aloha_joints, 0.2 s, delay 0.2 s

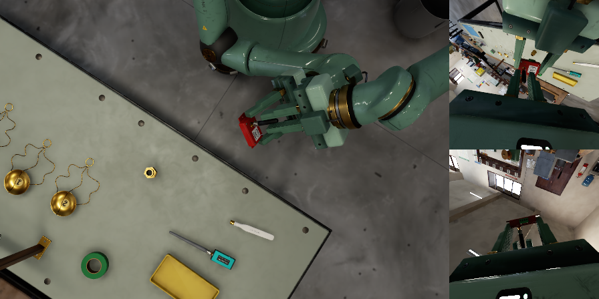R joints 44 4 -48 105 -39 -142 77, 508 -211 215, 37 -89 26, 87 24 -43, 49. L joints 103 1 -70 76 -96 73 168, 509 -192 254, -9 -77 -63, 87 25 -43, 17. Torso joints 215. Camera 579 -298 942, -6 2 -100, 21 98 1
[1.789, 0.022, -1.222, 1.319, -1.684, 1.277, 2.933, 0.15, 0.776, 0.062, -0.832, 1.836, -0.676, -2.487, 1.350, 0.45, 0.215]

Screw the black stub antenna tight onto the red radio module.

[1.788, 0.023, -1.221, 1.320, -1.682, 1.277, 2.931, 0.00, 0.776, 0.062, -0.832, 1.835, -0.676, -2.486, 1.350, 0.36, 0.215]
